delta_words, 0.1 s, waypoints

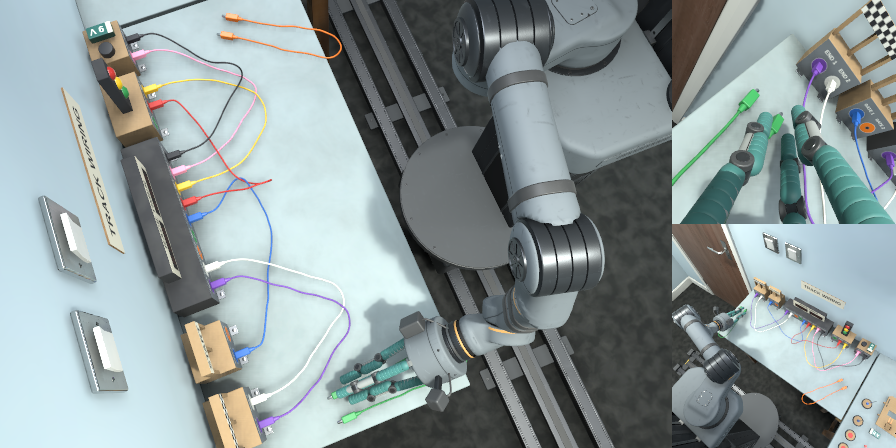R 25 1044 -6, -81 47 -35, -43 -88 -19, 26. Base. Camera 1078, 0 96 26, 100 0 0

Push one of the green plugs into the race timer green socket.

R left 4 down 9 near 1 tipaway 0 B500500500
